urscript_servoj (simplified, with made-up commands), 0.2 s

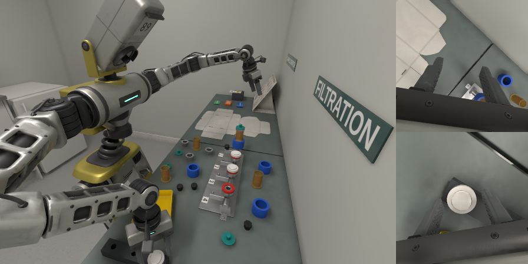R joints 91 66 -124 127 -121 68 115, 334 -284 45, 13 -12 -98, -69 -72 0, 63. L joints 119 67 -106 78 -98 84 40, 526 500 329, 36 21 -91, 50 -87 0, 60. Torso joints 418. Base. Camera 534 -532 594, -27 84 -46, 95 31 1
right: servoj([1.5865, 1.1442, -2.1587, 2.2210, -2.1173, 1.1853, 1.9997])
right: rq_move(110)
left: servoj([2.0717, 1.1622, -1.8451, 1.3594, -1.7017, 1.4656, 0.6941])
left: rq_move(115)
set_torso([0.418])
set_base([0.000, 0.000, 0.0000])

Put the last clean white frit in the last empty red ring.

right: servoj([1.5848, 1.1415, -2.1581, 2.2178, -2.1180, 1.1841, 2.0013])
set_base([0.000, 0.000, 0.0001])
